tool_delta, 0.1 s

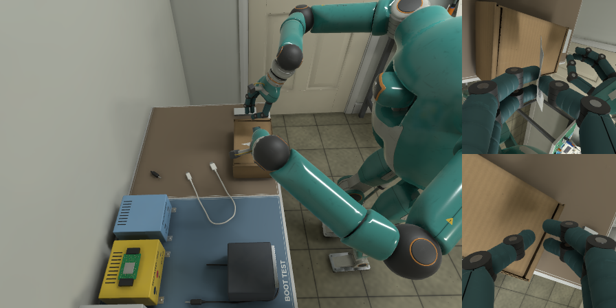R 45 639 733, -43 90 6, -45 -27 85, 8, tips 0 -13 145, 12 12 147, -12 12 147. L 48 588 540, -6 68 73, -14 -73 67, 0, tips 0 7 145, 12 -6 146, -12 -6 146. Base. Camera 763, -3 76 65, 100 5 0

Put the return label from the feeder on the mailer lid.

R500500500500500500501t500499500i500499500m500500500 L495529548503484512501t500493497i500506497m500505498 B500500500
